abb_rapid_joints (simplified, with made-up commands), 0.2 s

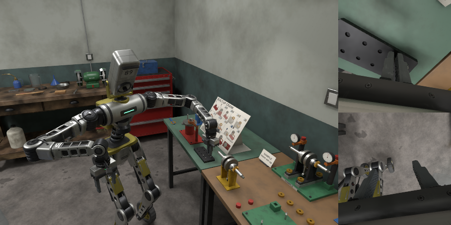R joints 62 80 -62 127 -93 93 -134, 330 -321 132, 0 0 -100, 0 -100 0, 70. L joints 68 63 -82 90 -99 79 107, 451 366 32, 0 0 -100, 98 -18 0, 6. Torso joints 377. Base. Camera 1132 -723 850, -64 67 -39, 73 69 -2
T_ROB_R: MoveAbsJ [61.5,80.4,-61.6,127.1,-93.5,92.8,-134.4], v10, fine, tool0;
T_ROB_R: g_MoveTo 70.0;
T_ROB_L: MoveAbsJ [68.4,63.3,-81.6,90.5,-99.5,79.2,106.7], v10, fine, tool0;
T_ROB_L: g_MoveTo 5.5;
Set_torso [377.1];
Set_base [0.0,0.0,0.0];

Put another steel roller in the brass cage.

T_ROB_L: g_MoveTo 5.8;
Set_base [0.1,0.0,0.0];
